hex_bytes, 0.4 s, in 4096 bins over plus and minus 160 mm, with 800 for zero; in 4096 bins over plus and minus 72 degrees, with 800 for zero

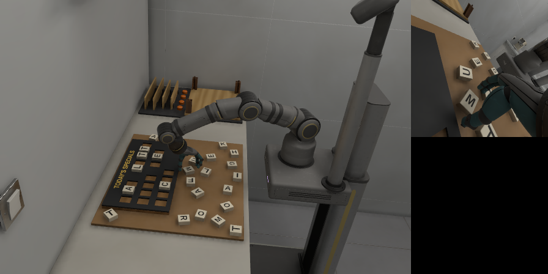R -9 894 1239, 0 100 0, 89 0 45, 64, tips 12 1 105, 18 77 105, 3 77 105. Base. Camera 939, 3 52 86, 100 -6 0

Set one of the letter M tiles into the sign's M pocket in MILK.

80D80C8CF8008008007697FF89B7FF80076180080075F800800800800
